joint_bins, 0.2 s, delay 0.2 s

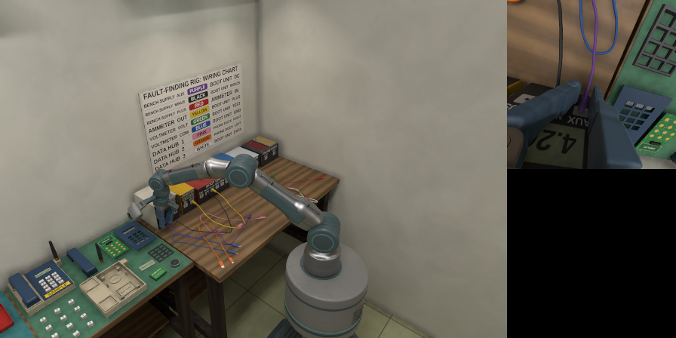R joints -25 49 62 -1 63 26, 690 300 42, 10 3 -99, 2 100 3, 19. Torso joints 23. Base. Camera -455 1008 1087, 56 -66 -51, -77 -64 -1

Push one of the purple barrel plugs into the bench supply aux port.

128 128 129 128 128 128 44 128 128 128 128
